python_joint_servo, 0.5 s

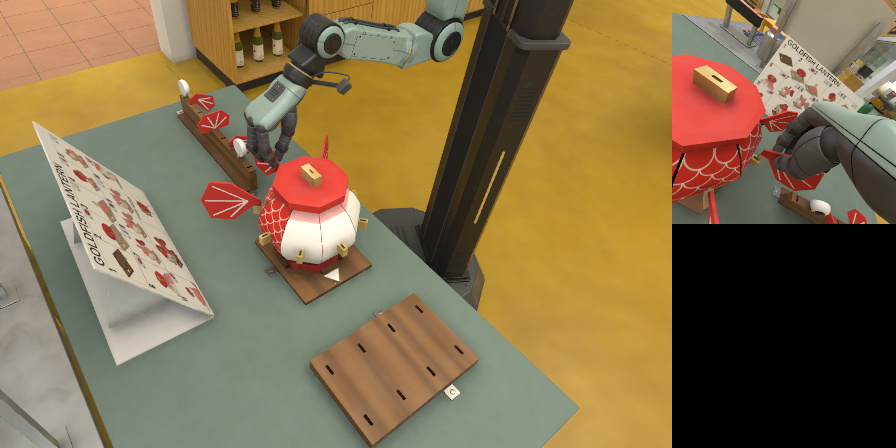R joints -28 -4 113 1 -70 -1, 486 248 942, 3 3 -100, 87 49 4, 0, tips 19 48 149, 31 65 150, 8 66 150, -14 51 67. Torso joints 787. Base. Camera 488 1043 1584, -13 -67 -73, -99 12 6
arm.servo_j([-0.497, -0.071, 1.969, 0.024, -1.216, -0.013])
arm.gripper.move(0.000)
arm.move_thumb(0.019, 0.048, 0.149)
arm.move_index(0.031, 0.065, 0.150)
arm.move_middle(0.008, 0.066, 0.150)
arm.move_ring(-0.014, 0.051, 0.067)
torso.move(0.787)
base.move(0.000, 0.000, 0.000)

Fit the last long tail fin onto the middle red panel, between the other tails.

arm.servo_j([-0.508, -0.073, 1.951, 0.016, -1.195, -0.001])
arm.move_thumb(0.020, 0.063, 0.143)
arm.move_index(0.029, 0.058, 0.147)
arm.move_middle(0.007, 0.058, 0.147)
